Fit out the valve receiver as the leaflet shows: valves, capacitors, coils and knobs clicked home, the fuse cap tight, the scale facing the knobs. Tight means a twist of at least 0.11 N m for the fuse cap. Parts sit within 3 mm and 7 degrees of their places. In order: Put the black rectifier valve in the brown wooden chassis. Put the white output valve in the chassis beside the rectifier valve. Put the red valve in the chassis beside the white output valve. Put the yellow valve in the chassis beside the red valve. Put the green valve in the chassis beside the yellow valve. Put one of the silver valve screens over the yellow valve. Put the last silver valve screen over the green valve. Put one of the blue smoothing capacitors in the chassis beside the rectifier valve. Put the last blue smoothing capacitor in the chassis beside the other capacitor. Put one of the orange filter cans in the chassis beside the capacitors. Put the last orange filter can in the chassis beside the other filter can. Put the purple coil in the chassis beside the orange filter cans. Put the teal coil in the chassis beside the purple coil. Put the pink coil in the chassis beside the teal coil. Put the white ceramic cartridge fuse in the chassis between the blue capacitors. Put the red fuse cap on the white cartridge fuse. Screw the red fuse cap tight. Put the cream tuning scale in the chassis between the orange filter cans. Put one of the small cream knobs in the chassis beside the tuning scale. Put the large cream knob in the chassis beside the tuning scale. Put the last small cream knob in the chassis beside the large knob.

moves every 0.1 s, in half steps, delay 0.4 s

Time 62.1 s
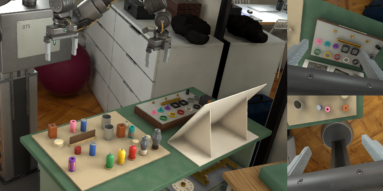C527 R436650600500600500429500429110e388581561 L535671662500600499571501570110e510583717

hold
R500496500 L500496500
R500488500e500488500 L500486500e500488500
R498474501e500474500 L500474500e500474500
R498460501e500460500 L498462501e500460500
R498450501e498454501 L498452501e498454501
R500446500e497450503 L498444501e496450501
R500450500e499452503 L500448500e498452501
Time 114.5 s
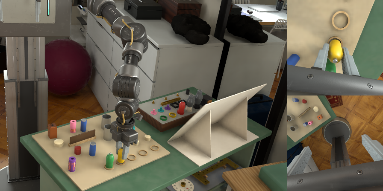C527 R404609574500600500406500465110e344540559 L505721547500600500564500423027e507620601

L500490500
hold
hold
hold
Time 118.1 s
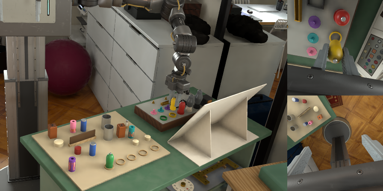C527 R404609574500600500406500465110e344540559 L560708633500600500564500423027e545606682

hold
hold
hold
hold
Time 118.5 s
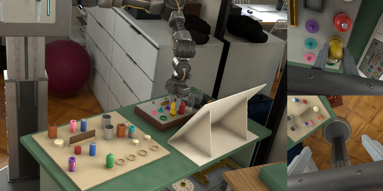C527 R404609574500600500406500465110e344540559 L561713633500600500564500423027e545607681

hold
hold
hold
L499502498
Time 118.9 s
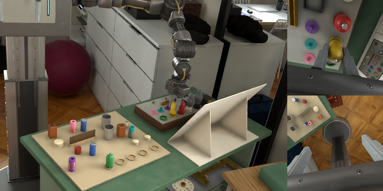C527 R404609574500600500406500465110e344540559 L561713633500600500564500423027e545607681

L499504498
L500508500
L500510500
L500512500e501500491
L500514500e500496489
L500516500e500500489
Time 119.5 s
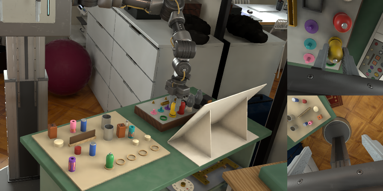C527 R404609574500600500406500465110e344540559 L561714633500600500564500423027e545608681

L500518500e500506494
L500518500
L500512500
L500504500
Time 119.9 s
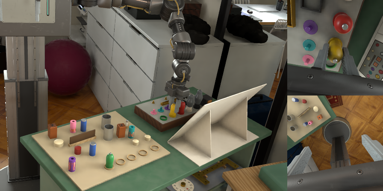C527 R403609574500600500406500465110e344540559 L561715633501600500564500423027e545607679

L500496500
L500494500
hold
hold
